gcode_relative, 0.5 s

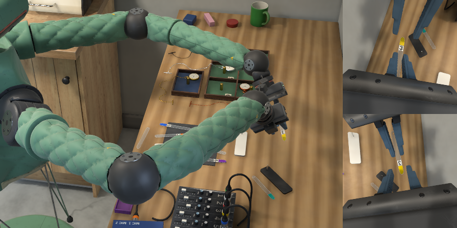R 792 -534 188, 62 16 -77, 75 -43 51, 32. L 833 -490 166, 3 -73 -68, -74 44 -51, 12. Camera -140 -1602 1353, 36 69 -63, 89 -46 0

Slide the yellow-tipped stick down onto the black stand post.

T1 G91 G1 X2.1 Y1.5 Z-0.5 A0.0 B0.0 C0.1 S31.9
T2 G91 G1 X0.0 Y0.8 Z0.3 A0.0 B0.0 C0.1 S0.0
